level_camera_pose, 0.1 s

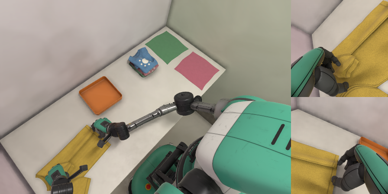R -171 919 251, -29 94 -15, -70 -11 70, 18, tips 15 24 124, 15 70 125, 6 43 74, -10 40 66, -21 39 59. L -300 939 48, -1 100 -10, 72 -6 -69, 29, tips 15 -16 124, 15 -78 125, 7 -43 74, -10 -40 66, -21 -39 59. Base. Camera 992, 9 88 46, 100 -10 0
R457730313471594485430489570018t500500500i500500500m500500500r500500500l500500500 L425735262499600490572494431029t500500500i500500500m500500500r500500500l500500500 B500500500

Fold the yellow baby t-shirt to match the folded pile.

R452732312473595486431491572017t500500501i499500500l500501500 L424735261496600493572498431029t500501500l501499499
